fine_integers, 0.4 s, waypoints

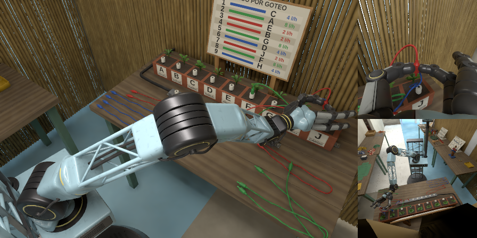R 988 -356 224, 96 -27 1, -27 -96 0, 6, tips 0 -17 157, 30 94 176, 0 12 159, -30 96 176. Base. Camera 119 -594 953, 42 56 -72, 76 -65 -6
98790,-35595,22445,20588,-2856,20882,560,0,-1707,15670,3034,9411,17638,0,1183,15908,-3034,9559,17637,0,0,0

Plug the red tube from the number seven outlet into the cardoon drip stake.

101127,-37468,17134,20774,-2722,20905,0,0,-707,15170,3034,9404,17640,0,-417,15008,-3034,9560,17638,-34,1,-4
